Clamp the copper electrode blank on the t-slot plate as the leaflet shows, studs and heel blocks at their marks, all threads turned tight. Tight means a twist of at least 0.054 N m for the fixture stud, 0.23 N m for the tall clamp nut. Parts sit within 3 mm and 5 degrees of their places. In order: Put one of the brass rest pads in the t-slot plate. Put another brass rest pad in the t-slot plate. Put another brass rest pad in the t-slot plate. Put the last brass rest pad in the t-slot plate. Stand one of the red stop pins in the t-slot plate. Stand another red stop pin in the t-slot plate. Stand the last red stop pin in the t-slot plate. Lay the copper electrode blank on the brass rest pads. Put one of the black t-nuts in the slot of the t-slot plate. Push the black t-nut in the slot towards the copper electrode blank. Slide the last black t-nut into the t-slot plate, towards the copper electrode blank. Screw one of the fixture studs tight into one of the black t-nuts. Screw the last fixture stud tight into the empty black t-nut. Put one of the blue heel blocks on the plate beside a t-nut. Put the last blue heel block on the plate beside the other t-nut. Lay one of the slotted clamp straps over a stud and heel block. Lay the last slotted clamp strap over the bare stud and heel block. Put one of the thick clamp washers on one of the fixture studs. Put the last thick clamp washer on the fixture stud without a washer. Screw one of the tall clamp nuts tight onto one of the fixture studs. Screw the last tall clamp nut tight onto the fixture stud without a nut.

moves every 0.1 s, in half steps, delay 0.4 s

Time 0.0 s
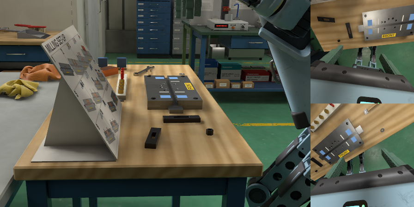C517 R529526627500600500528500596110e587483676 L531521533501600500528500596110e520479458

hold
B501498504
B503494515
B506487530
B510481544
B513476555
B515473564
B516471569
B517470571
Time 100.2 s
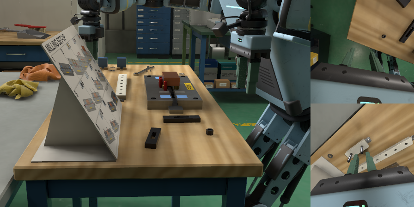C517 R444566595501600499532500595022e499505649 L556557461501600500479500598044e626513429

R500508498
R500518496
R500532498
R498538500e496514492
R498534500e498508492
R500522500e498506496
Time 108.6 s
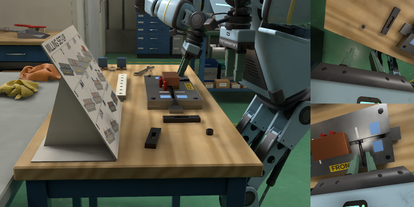C517 R528580602466594498493500600022e492512655 L555557490501600500476500597044e625513460

R496510500
R498512500
R500512500
R500510498
R500510498500502500500
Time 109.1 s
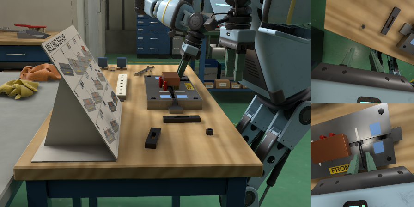C517 R526581601466594497494501600022e491512656 L555557490501600500476500597044e625513460

R500512500
R500510502
R500510500
R500500500
hold
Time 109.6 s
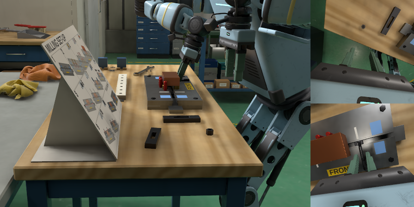C517 R526584601466594498495501600022e491514656 L555557490501600500476500597044e625513460

hold
hold
hold
hold
hold
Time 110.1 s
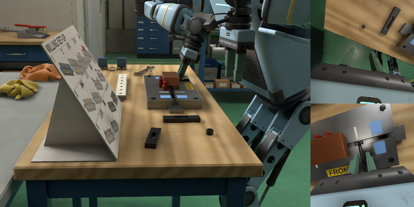C517 R526584601466594498495501600022e491515656 L555557490501600500476500597044e625513460

R502498500500500500478
hold
R500500500
hold
R500498500
R500490500
R500476500
R500460500
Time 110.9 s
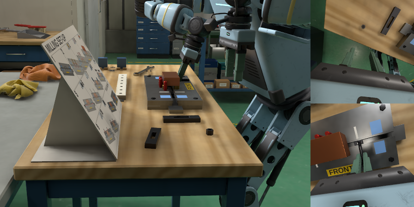C517 R527584601466594498495501600008e492515656 L555557490501600500476500597044e625513460

R498448498
R494456498494504500500
R486472498490510500500
R470480498484516502500
R458480498478522502500
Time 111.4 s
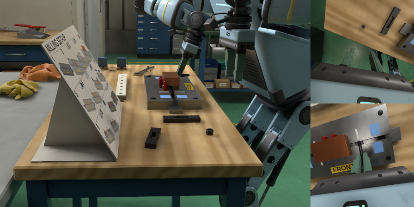C517 R527578601466594498495501600008e491512656 L555557490501600500476500597044e625513460

R448484498474526500500
R442488496470528500500
R438492496466532498500
R438496496464534496500
R438496496462534496500
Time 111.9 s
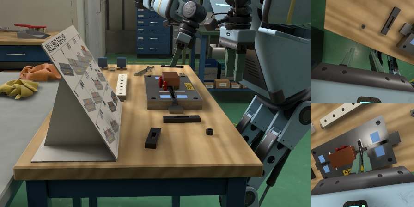C517 R519570601465593489509515598008e491508665 L555557490501600500476500597044e625513460

R438498496460536494500
R438498496458538490500e522526568
R440498496456536488500
R440494496454536488500
R440496496454536484500
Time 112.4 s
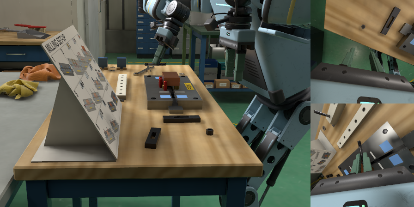C517 R502568599462588470539544581008e494514685 L555557490501600500476500597044e625513460

R440496496452536482500
R440496496452534480500
R442496496452532478500
R442498496454530478500
R440498498454528476500e520526520
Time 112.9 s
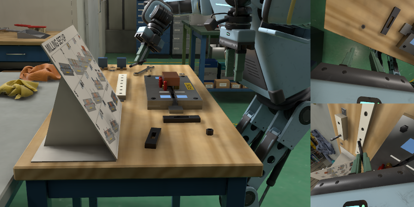C517 R487568598460578451566561543008e501523701 L555557490501600500476500597044e625513460

R440498498454524476500e516522514
R440498498458522474500
R440500498460520474500
R438500498462518476500
R438502498464516478500
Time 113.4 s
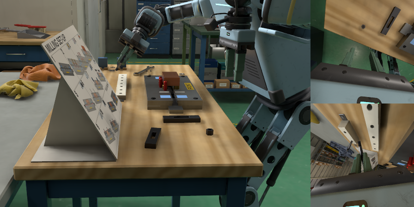C517 R471567596458561433585552494008e507532710 L555557490501600500476500597044e625513460

R440504498468514478500
R446506500472510480500e490498486
R458510500476508484500e490494488
R470512500480508486500
R486518500488504492500
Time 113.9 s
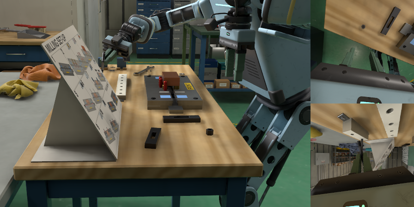C517 R454567595458544421591522464008e509538709 L555557490501600500476500597044e625513460

R496518500
R500512500
R500506500500500500500
hold
hold
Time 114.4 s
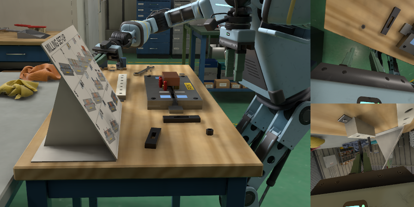C517 R444570595458534416589500455008e507538706 L555557490501600500476500597044e625513460

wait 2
R500504498
R500508498500500498500
R500510498
R500510500
R502512500
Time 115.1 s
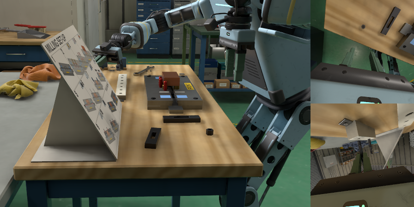C517 R444572595458533416589500455008e507538706 L555557490501600500476500597044e625513460

R500510500498500500500
R500510500
R500510502
R500512502
R500510500
